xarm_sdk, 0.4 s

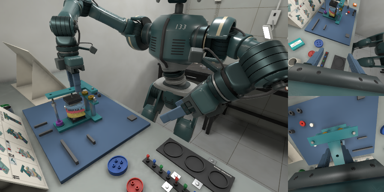R 499 -171 1015, 1 0 -100, 14 99 0, 35. L 449 216 1042, 0 -70 -71, -100 0 0, 76. Base. Camera 759 342 1249, -72 -52 -46, -60 80 3
right.set_servo_cartesian([499.4, -171.4, 1015.0, 179.8, 0.4, 172.2])
right.set_gripper_position(274)
left.set_servo_cartesian([448.8, 216.4, 1041.8, -179.7, -44.8, -90.3])
left.set_gripper_position(589)
base.move(0.0, 0.0, 0.0)

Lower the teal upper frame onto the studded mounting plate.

right.set_servo_cartesian([498.9, -171.8, 1002.1, 179.8, 0.4, 172.3])
right.set_gripper_position(0)
left.set_servo_cartesian([448.7, 216.4, 1041.8, -179.8, -44.8, -90.3])
base.move(-0.1, -0.2, 0.0)
